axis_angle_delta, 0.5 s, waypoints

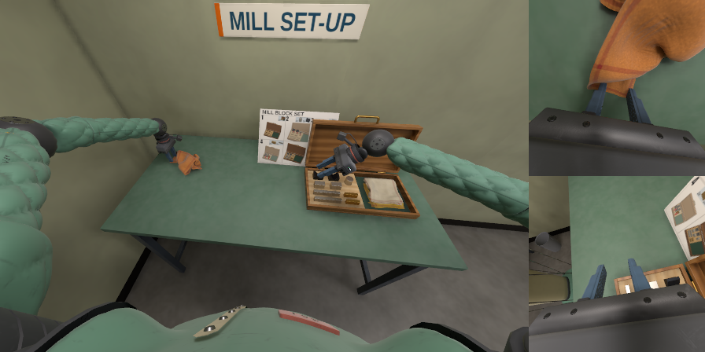R 639 -190 1087, 6 70 -71, 100 -9 0, 40. L 909 596 881, 0 0 -100, -100 7 0, 37. Base. Head 3 47. Camera 144 5 1585, 67 4 -74, 5 -100 0

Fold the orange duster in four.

right position: 0.0 0.0 0.0; rotation: 0.95 0.32 -0.03 0.1
left position: 0.0 0.0 -0.7
base: 0.0 0.0 0.0
head: 0.2 -0.2
